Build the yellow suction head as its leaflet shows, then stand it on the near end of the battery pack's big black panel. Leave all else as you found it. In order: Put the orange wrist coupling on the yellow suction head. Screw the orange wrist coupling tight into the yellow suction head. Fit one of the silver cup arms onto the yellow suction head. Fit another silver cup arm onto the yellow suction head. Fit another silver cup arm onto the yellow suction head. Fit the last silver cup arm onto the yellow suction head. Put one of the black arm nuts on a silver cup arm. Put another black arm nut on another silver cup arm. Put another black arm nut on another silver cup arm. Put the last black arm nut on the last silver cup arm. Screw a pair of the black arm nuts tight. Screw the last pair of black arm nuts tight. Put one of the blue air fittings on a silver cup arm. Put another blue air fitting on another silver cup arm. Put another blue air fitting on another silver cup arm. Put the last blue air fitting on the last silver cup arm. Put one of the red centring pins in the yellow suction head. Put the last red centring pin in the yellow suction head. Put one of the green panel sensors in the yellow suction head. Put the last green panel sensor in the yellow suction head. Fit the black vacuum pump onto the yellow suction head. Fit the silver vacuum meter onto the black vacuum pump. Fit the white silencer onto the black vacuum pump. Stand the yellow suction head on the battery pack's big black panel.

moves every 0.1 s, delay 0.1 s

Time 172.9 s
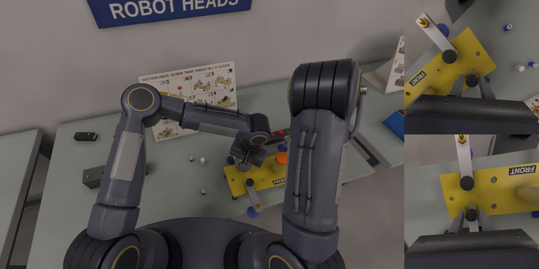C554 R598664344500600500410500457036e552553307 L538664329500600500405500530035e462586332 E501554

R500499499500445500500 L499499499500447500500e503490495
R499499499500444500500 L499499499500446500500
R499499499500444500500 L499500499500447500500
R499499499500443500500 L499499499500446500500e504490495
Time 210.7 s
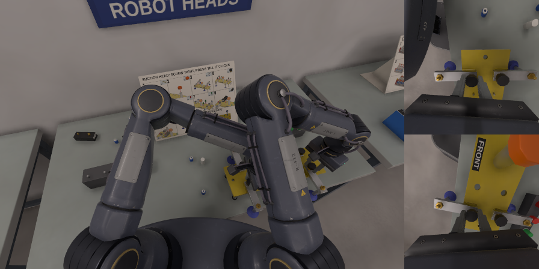C554 R603663327500600500447500585027e532572321 L542663312500600500485500599026e469587331 E501554

R499499499500500500510 L499500499500500500510
R499499499500500500509 L499500499500500500509
hold
hold
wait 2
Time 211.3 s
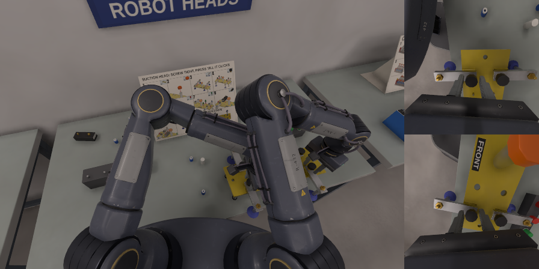C554 R603663327500600500447500585036e531572321 L542663312500600500485500599035e469587331 E501554

R500499499500496500500 L499499499500496500500
R500499499500478500500 L499499499500477500500e501498499
R499499499500457500500 L500499499500457500500
R499499499500447500500 L500500499500447500500
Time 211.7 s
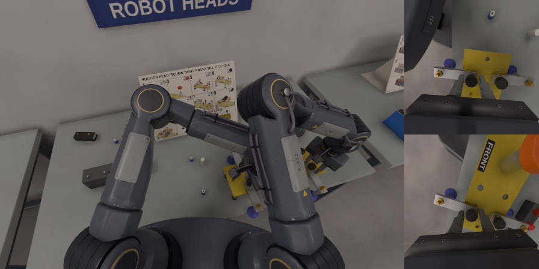C554 R603664327500600500423500564036e534569319 L542664312500600500455500589035e469585330 E501554

R499499499500447500500 L499499499501447500500e502488495
R499499499500445500500 L499499499501445500500
R499499499500445500500 L499499499500446500500
R499499499500446500500 L499499499500446500500e502488493
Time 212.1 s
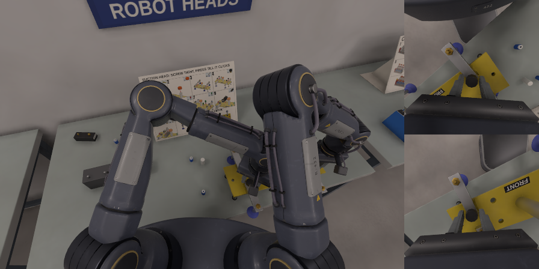C554 R603664327500600500401500489036e540560314 L542664312500600500405499530035e470580328 E501554

R499499499500447500500 L499499499500447500500
R499499499500445500500e518484486 L499499499500445500500
R499499499500446500500 L499499499500446500500
R499499499500447500500 L499499499500447500500e503488492
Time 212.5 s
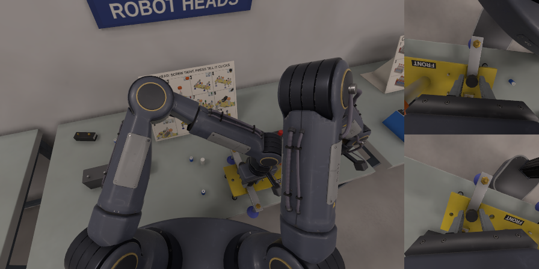C554 R603664327500600500438500422036e548553307 L542664312499600500412499453035e472574324 E501554

R499499499500446501500 L499500499500446500500
R499499499500446501500 L499499499501446500500
R499499499500446500500 L499499499501446500500
R499499499500447500500e517492486 L499499499500447500500e504489490
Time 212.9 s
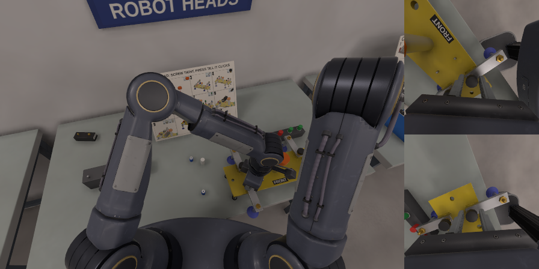C554 R603664327500600500513500401036e557547300 L542664312500600500472500404035e474568319 E501554

R499499499500446500500 L499500499500446500500
R499499500501445500500 L499499499500445500500
R499498499500445500500 L500499498500445499500
R499499498500447500500 L499499499500447499500e506489488
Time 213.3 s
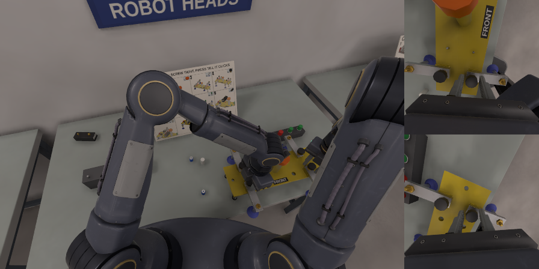C554 R603664327500600500580500441036e565545293 L542664312500600500549500413035e476562314 E501554

R499499499500446500500 L498499500500446500500
R499499499500445500500e515498490 L499499500500445500500
R499499499500447500500 L500499498500447500500
R499499499500446500500 L499500498500446500500
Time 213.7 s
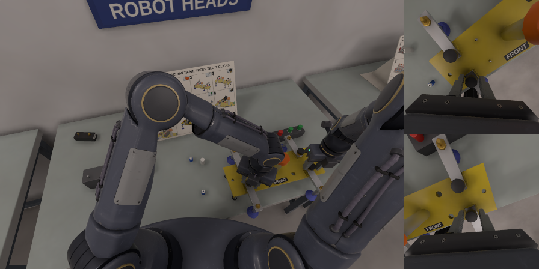C554 R603664327500600500600500506036e571544290 L542664312500600500593500464035e479559309 E501554

R499499499501446500500 L499499499500446500500
R499499499501446500500 L499499499500447500500e508493485
R499499499500446500500 L499499499500447500500
R499499499500446500500 L499500499500446500500
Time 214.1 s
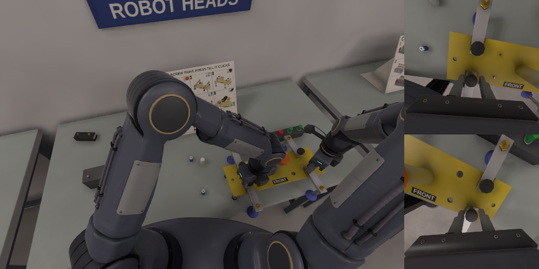C554 R603664327500600500557500582036e579544284 L542664312500600500586500551035e484554300 E501554

R499499499500447500500 L499499500501446500500
R499499499500446500500e508501495 L499499499501446500500
R499499499500446500500 L499499499500446500500
R498499499501446500500 L498500499500447500500
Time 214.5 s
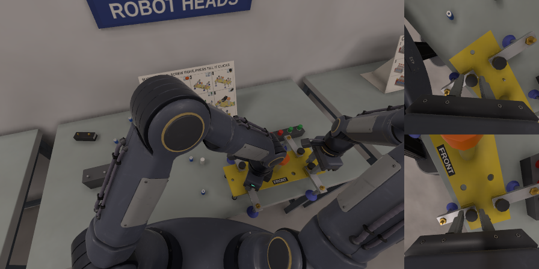C554 R603664327500600499482501598036e583544282 L542664312500600500524500597035e489551291 E501554

R499499499501449500500 L499500499500449500500e519496469
R499499499500468500500 L499499499501469500500
L500498499501488500500
hold
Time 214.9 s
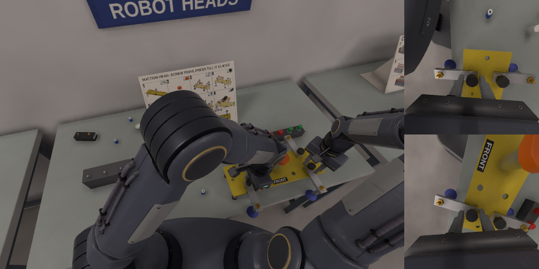C554 R602664327500600499437500578036e585545280 L542664312500600500476500597035e494550283 E501554

R499499500501500500465 L498500500500500500465
hold
hold
hold
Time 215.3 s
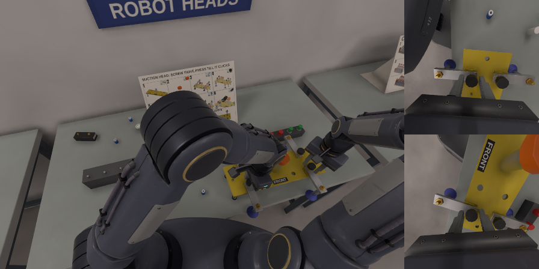C554 R603664327500600500437500578034e585545280 L542664312500600500476500597027e494550283 E501554

hold
hold
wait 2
R499499499500522499500 L499499499500522499500e501500499
R499499499500544500500 L499499499500544499500
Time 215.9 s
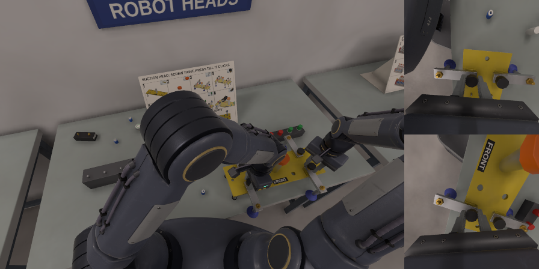C554 R602664327500600500440500580027e585545280 L542664312500600500479500598026e494550283 E501554

R499499499500553500500 L499499499500553500500
R499499499499553500500 L499499499500553500500
R499499499499553500500 L499499499500553500500
R499499499500554500500e486499510 L499499499500553500500
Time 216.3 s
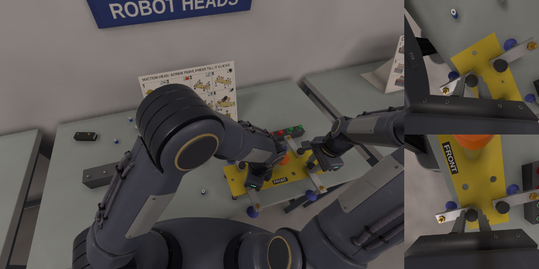C554 R603664327500600500502500600027e582544282 L542664312500600500544500590026e491550287 E501554

R499499499500554500500 L499499499500554500500
R499499499499554500500 L500500499500554500500
R499499499500553500500 L500500499500553500500
R499499499500553500500 L500500499500553500500
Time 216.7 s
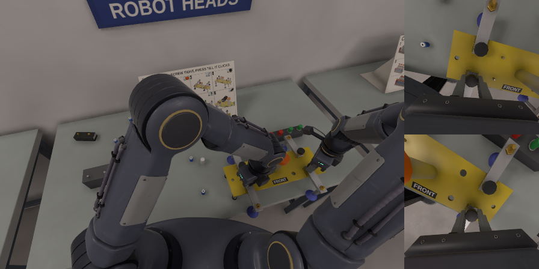C554 R603664327500600500579500561027e576544286 L542664312500600500597500523026e485553297 E501554

R499499500500554500500 L500500499500554500500e488510522
R499499500500553501500 L500500499500553500500
R499499500500553501500e483502514 L500500499500553500500
R499499500500554500500 L500500499500554500500
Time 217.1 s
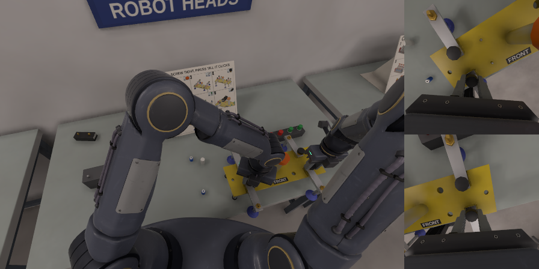C554 R603664327500600500599500487027e569544291 L542664312500600500585500447026e481556306 E501554

R499499500500553500500 L500500499500553500500
R499499500500554500500 L500500499500554500500
R499499500500554500500 L500500499500554500500
R500499499500553500500 L500500499500553500500
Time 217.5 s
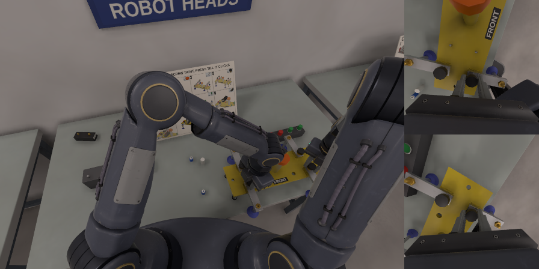C554 R603664327500600500568500427027e563545295 L542664312500600500531500405026e478560311 E501554

R500499499500553500500 L500500499500553500500
R500499499500553500500e478510517 L500500499500553500500e493516516
R500499499500553500500 L500500499500554500500
R500499499500553500500 L500500499500553500500
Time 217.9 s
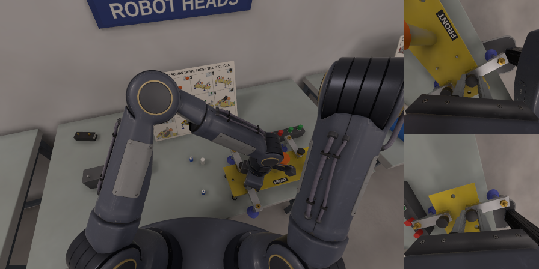C554 R602664327500600500496500400027e555548302 L542664312500600500455500411026e475565317 E501554

R500499499500553499500 L500500499500553500500
R500499499500553499500 L500500499500553500500
R500499499500553500500e479518518 L500500499500553500500
R500499499500554500500 L500500499500554500500
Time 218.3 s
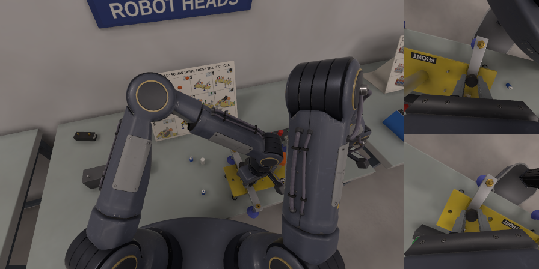C554 R603664327500600500420500439027e544556310 L542664312500600500402500478026e472572323 E501554

R500499498500553499500 L500500498500553500500e496517512
R499499498499553499500 L500500499500553500500
R499499498499554500500 L500500499500554500500
R499499498500550500510 L500500499500550500510
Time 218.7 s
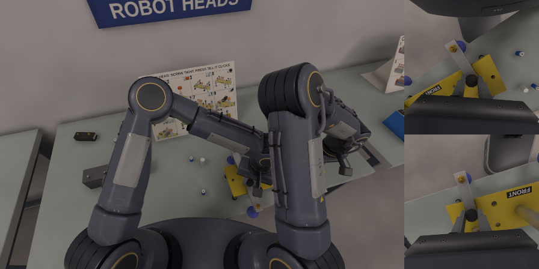C554 R603664327500600500401500513027e537563316 L542664312500600500416500553026e470578327 E501554

R499499498500531500509 L500500499500532500509
R499499498500511500500
hold
R499499499500496500500 L499500498500496500500
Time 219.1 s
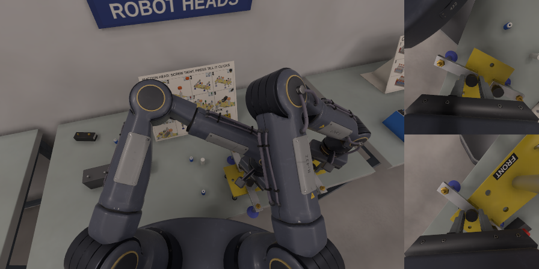C554 R603664327500600500413500549036e536566318 L542664312500600500442500581036e470580328 E501554

R499500500500478500500e503497498 L498500498500478500500e500498498
R499500499500458500500 L498499498500458500500
R499499499500448500500 L499499499500448500500
R500498499500447499500 L500499499500447500500
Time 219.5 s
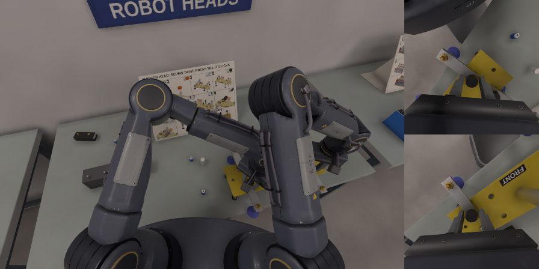C554 R603664327500600500401500510036e539561314 L542664312500600500414500551035e471576326 E501554

R500499499500447499500 L499499499500447500500e504488492
R499499499500446500500 L499499499500446500500
R499499499500447500500 L498500499500446500500
R499499499500447500500e517487486 L499499499500447500500
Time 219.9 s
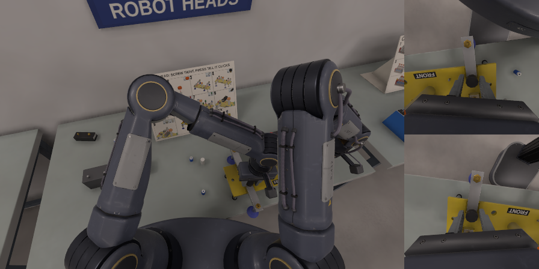C554 R603664327500600500422500437036e547554308 L542664312500600500403500476035e473571322 E501554

R499499499500447500500 L499499499500447500500
R499498499500447500500 L499499499500447500500
R499498499500446500500 L499499499500446500500e506489490
R499499499500446500500 L499499499500446500500
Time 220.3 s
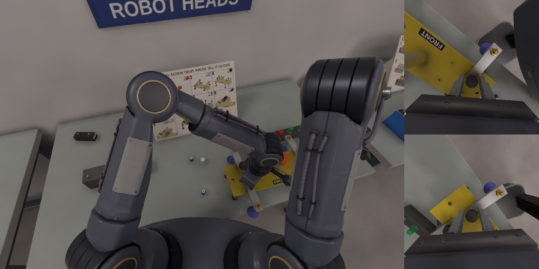C554 R603664327500600500490500401036e555548301 L542664312500600500449500414035e475565317 E501554

R499499499500447500500 L499500499500447500500
R499499499500447500500 L499499499500446500500
R499499499500447500500e517496488 L499499499500447500500
R499499499500447500500 L499499499500447500500
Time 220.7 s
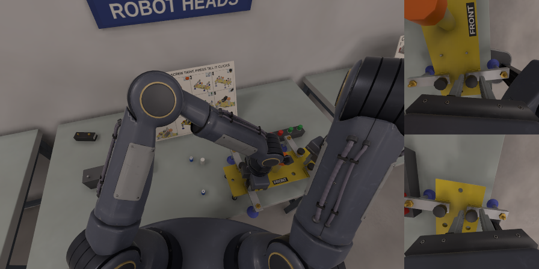C554 R603664327500600500564500423036e564545295 L542664312500600499525500403035e478560310 E501554

R498499499500448500500 L499499499500447500500
R499499499500447500500 L499499499500447500500
R499499499500446500500 L499499499500446500500e509492486
R499499499500446500500 L499499499500446500500
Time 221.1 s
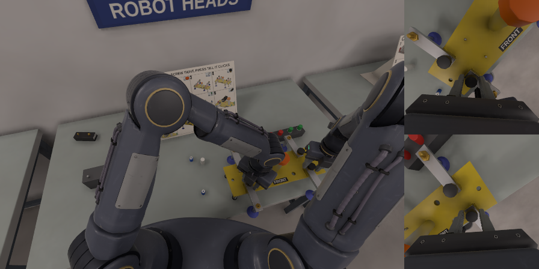C554 R603664327500600500599500490036e571544290 L542664312500600500586500449035e482555304 E501554

R499499499500447500500 L499500499500447500500
R499499499501447500500 L499500499500447500500
R499498499501447500500e511501492 L499499499500447500500
R499498499500447500500 L499499499501447500500
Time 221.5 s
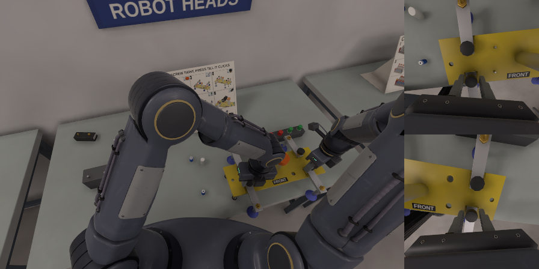C554 R603664327500600500577500563036e577544285 L542664312500600500597500525035e486553296 E501554

R499499499500446500500 L499499500501446500500
R499499499500447500500 L499499499500447500500
R499499499500446500500 L499499499500446500500e510498484
R499499499500447500500 L499499499500447500500
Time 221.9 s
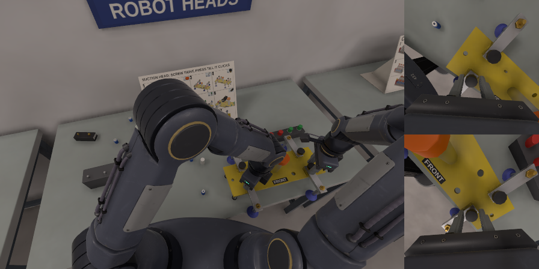C554 R602664327500600500510500600036e582544282 L542664312500600500551500586035e491551288 E501554

R499499499501447500500 L499499500500447500500
R499499499501450500500 L499499499501450500500
R499499499500469500500 L499500499501469500500
L499500499e505501493
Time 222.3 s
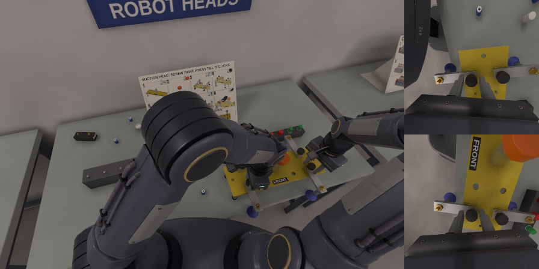C554 R602664327500600500441500580036e586545280 L542664312500600500480499598035e495550280 E501554

Le503501497
R499499499501500500465 L499499499500500500465
R499499499
hold
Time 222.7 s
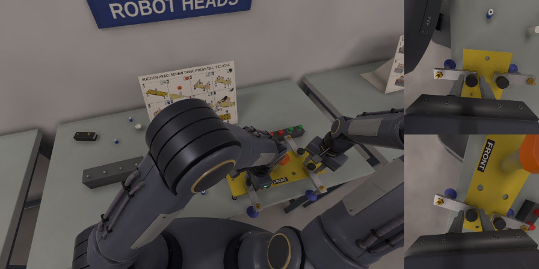C554 R603664327500600500437500578036e586545280 L542664312500600500476500597035e496551279 E501554

hold
hold
hold
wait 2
R499499499500522500500 L499500499500522500500
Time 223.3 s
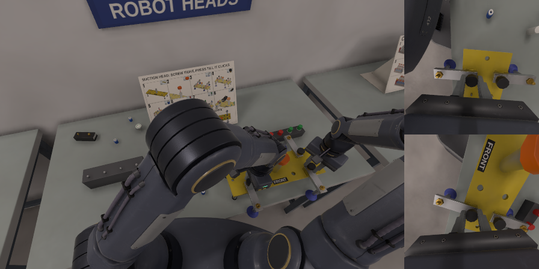C554 R602664327500600500437499578027e586545279 L542664312500600500476500597026e496551280 E501554

R499499499499544500500e490498508 L499500499500544500500
R499499499499554500500 L499500499500554500500
R499499499499553500500 L499500499500553500500
R499499499499554500500 L499500499500554500500
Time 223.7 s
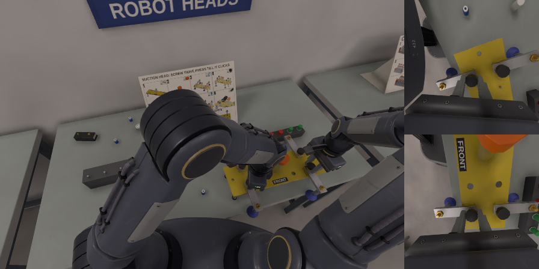C554 R603664327500600500492500600027e582544282 L542664312500600501535500594026e492551287 E501554

R499499499499554500500 L499500499499554500500
R499499499499553500500 L499500500499553500500
R499500499499553500500e486500511 L499500500499553500500
R499500499499554500500 L499500500500553500500
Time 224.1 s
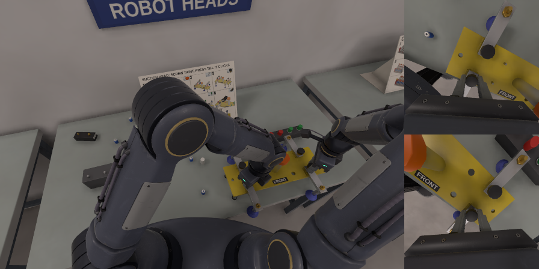C554 R603664327500600501558500582027e579544284 L542664312500600500587500550026e488552293 E501554

R499500499499553500500 L499500500500553500500e488508523
R499500499500553500500 L500500500500553500500
R499500499500554500500 L500500500500554500500
R499500499500553501500 L500500500500553500500
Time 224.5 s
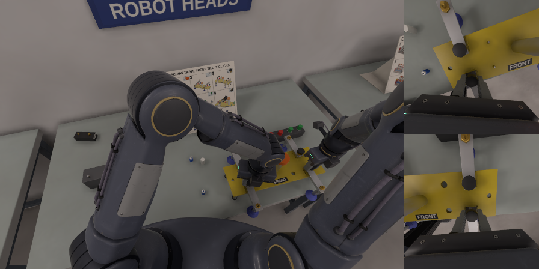C554 R603664327500600500599500516027e573544289 L542664312500600500596500474026e483555302 E501554

R499500499500553501500e482504514 L500500500500553500500
R499500499500554501500 L500500500500554500500
R499500499500554500500 L501500500500554500500
R499500499500554500500 L501500500500554500500
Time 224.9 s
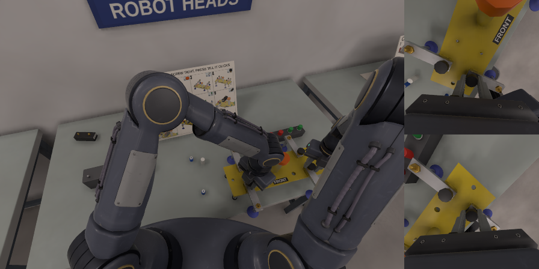C554 R603664327500600500575500434027e563545295 L542664312500600500540500408026e479560310 E501554

R499500499500553500500 L501500499500553500500
R499500499500553500500 L501500499500553500500
R499500499500553500500e479511518 L501500499500553500500e492515517
R499500499500553500500 L501500499500554499500
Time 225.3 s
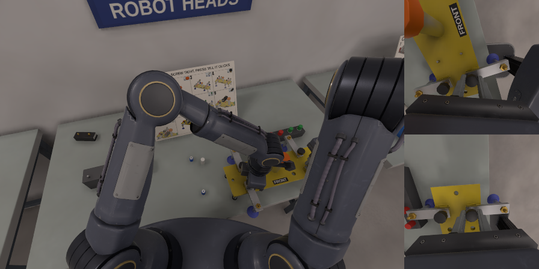C554 R603664327500600500516500401027e557547300 L542664312499600500474500404026e476563314 E501554

R499500499500552500500 L501500499499553499500
R499500499500554500500 L501500498499554500500
R499500499500554500500e479517518 L501500498500553500500
R499500499500553500500 L500500498500553500500
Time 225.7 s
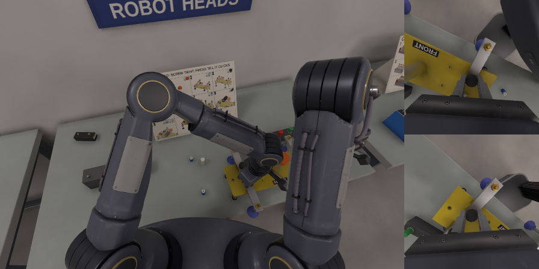C554 R603664327500600500434500425027e547554308 L542664312499600500409500459026e473570321 E501554

R499500499500554500500 L500500498499554500500
R499500499500553500500 L500500498499553500500e495517512
R499500499500553500500 L500500498499554500500
R499500499500552500500e483522516 L500500498500553500500
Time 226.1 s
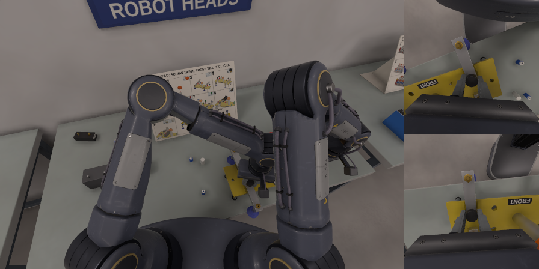C554 R603664327500600500400500494027e539561315 L542664312500600500407500536026e471577326 E501554

R499500499500550500510 L499500498500549500510
R499500499500532500509 L499500498500531500509
L499500498500512500500
hold
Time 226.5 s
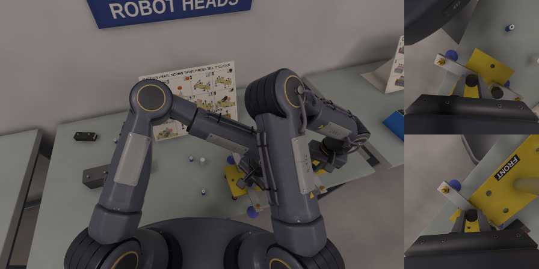C554 R603664327500600500412500548027e535567318 L542664312500600501440500580026e470580328 E501554

hold
hold
R500499498500497500500 L499499499500496500500
R500499498500479500500 L499499499500478500500
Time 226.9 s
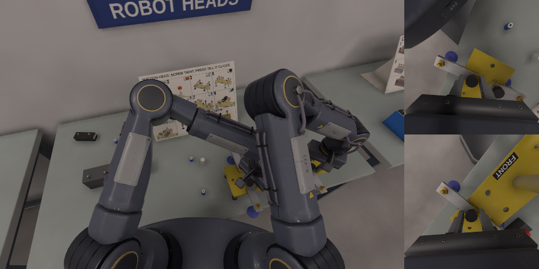C554 R603665327500600500413500549036e535567318 L542665312500600500441500581035e470580328 E501554

R499499499500459500500 L499499499500459500500e502493496
R499499499500448500500 L499499499500448500500
R499499499500446500500 L499500499500446500500
R499499499500447500500e515484487 L499500499500446500500
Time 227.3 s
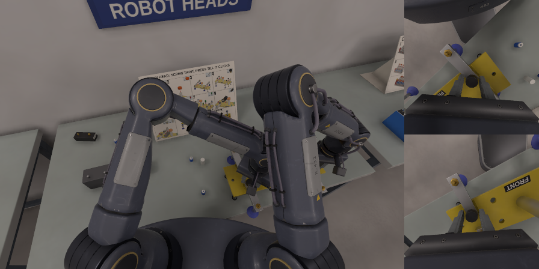C554 R603665327500600500400500492036e541560313 L542665312500600500406500534035e472575325 E501554

R499499499500447500500 L499499499500446500500
R499498499500448500500 L499499499500447500500
R499498500501447500500 L499499499500446500500e505488490
R499499499501447500500 L499499499500446500500
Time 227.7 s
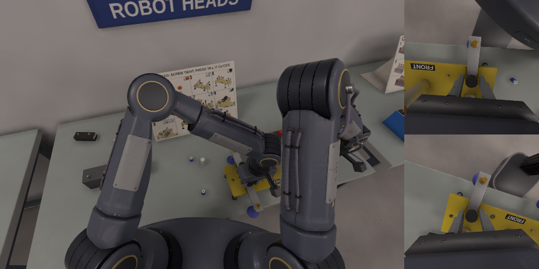C554 R603664327500600500435500424036e549552307 L542665312500600500410500457035e474569320 E501554

R499499499500448500500 L499499500500447500500
R499499499500447499500e517491487 L499499499500447500500
R499499499500447499500 L499499499500446500500
R499499499500447500500 L499499499500446500500
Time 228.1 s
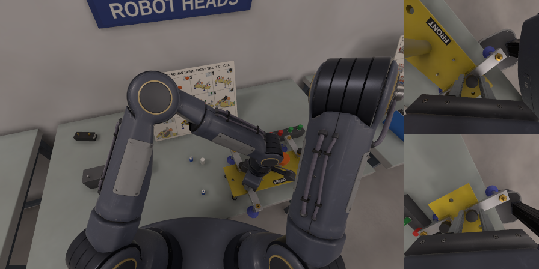C554 R603665327500600500507500400036e557548300 L542664312500600499467499406035e476563315 E501554

R499499499500449500500 L499499499500448500500e507490488
R499499499500448500500 L499500499500447500500
R499499499500447500500 L499500499500446500500
R499499499500447500500 L499499499500447500500
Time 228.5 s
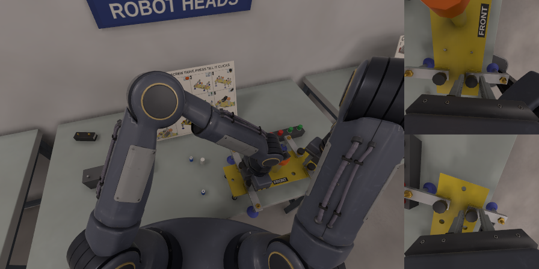C554 R603665327500600500574500433036e566545294 L542665312500600500543499410035e479559309 E501554

R499499499500447500500 L499499499500446500500
R499498499500448500500e514499491 L499499499500447500500
R499498499500447500500 L499499499500446500500
R499499499500447500500 L499499499500446500500e509494485
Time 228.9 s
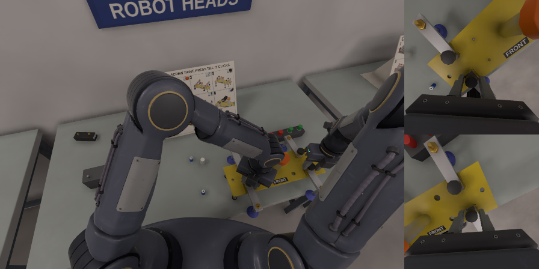C554 R603664327500600500600500505036e572544289 L542665312500600500594500467035e484554301 E501554

R499500499500447500500 L499499499500447500500
R499499500501448500500 L499499500500447500500
R499499499501448500500 L499499499500447500500
R499499498500447500500 L499499499500447500500
